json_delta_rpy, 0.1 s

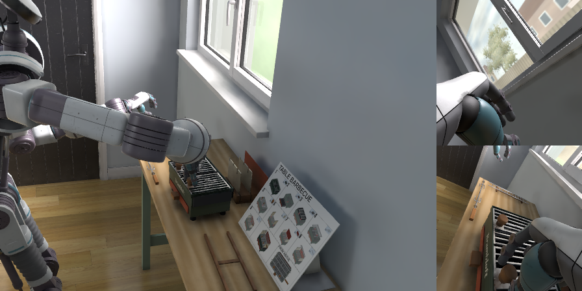R 615 -154 160, 0 1 -100, 42 91 1, 7, tips 3 39 153, 41 78 155, 9 55 87. L 649 550 184, 60 41 -69, -56 -40 -73, 24, tips 22 -36 153, 30 -80 155, 6 -81 155. Base. Camera 43 -1601 1053, 38 82 -43, 92 -39 7

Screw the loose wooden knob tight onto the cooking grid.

{"right": {"grip": 0.00, "thumb": {"thumb_x": 3.9, "thumb_y": 3.2, "thumb_z": -0.7}, "index": {"index_x": -3.9, "index_y": -4.0, "index_z": -1.0}}}
